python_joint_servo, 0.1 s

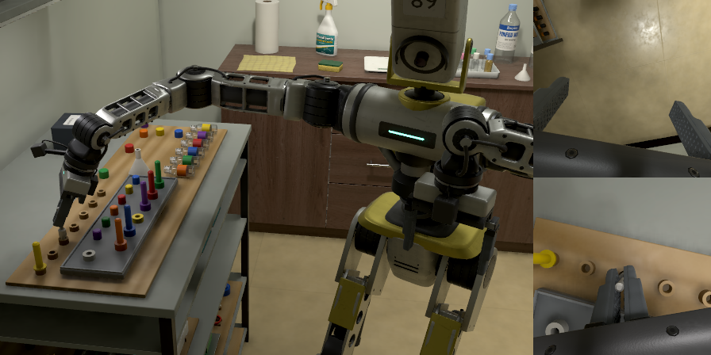R joints 99 72 -105 71 -102 66 40, 513 -582 938, 33 -26 -91, -61 -79 1, 6. L joints 110 50 -86 116 110 -101 69, 362 179 1060, 0 0 -100, 0 100 0, 110. Torso joints 382. Base. Camera 1214 410 1607, -74 -50 -45, -56 83 1
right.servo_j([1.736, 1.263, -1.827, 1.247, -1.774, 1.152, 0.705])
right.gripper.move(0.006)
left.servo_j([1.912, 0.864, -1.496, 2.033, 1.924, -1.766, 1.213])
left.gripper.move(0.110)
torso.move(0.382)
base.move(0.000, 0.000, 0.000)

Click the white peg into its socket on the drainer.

right.servo_j([1.797, 1.257, -1.833, 1.271, -1.774, 1.210, 0.711])
right.gripper.move(0.000)
left.servo_j([1.915, 0.863, -1.494, 2.030, 1.927, -1.769, 1.212])
torso.move(0.380)
